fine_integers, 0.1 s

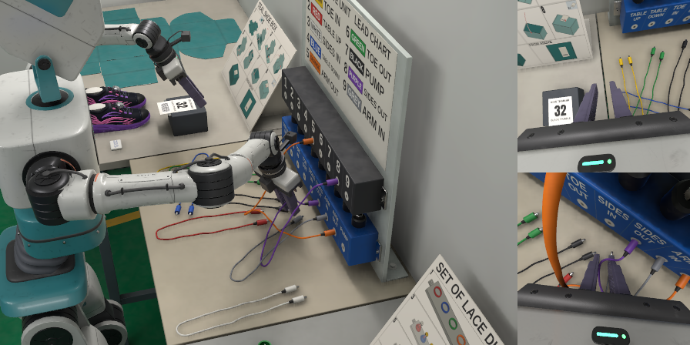R 609 -44 890, 32 15 -93, 41 -91 0, 19. L 464 361 1020, 50 -1 -86, -2 -100 0, 27. Base. Camera 144 -1413 2047, 22 78 -58, 96 -28 -2
60945,-4424,88977,-29438,-6376,-5409,1926,46391,36094,102046,30257,-235,8144,2696,0,0,0

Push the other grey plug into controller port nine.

61585,-5810,87877,-29467,-6382,-5430,2225,46398,36080,102092,30249,-235,8152,2696,9,-4,-2
